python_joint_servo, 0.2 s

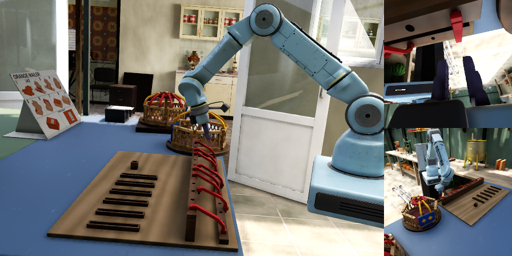R joints 4 47 4 93 -33 72 -33, 554 -47 110, -35 -14 -93, 34 -94 1, 20. Torso joints 574. Base. Camera 188 1093 393, 35 -91 -21, -93 -37 7
arm.servo_j([0.078, 0.828, 0.063, 1.619, -0.568, 1.252, -0.573])
arm.gripper.move(0.020)
torso.move(0.574)
base.move(0.000, 0.000, 0.000)

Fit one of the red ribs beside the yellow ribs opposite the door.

arm.servo_j([0.087, 0.867, 0.059, 1.590, -0.568, 1.239, -0.575])
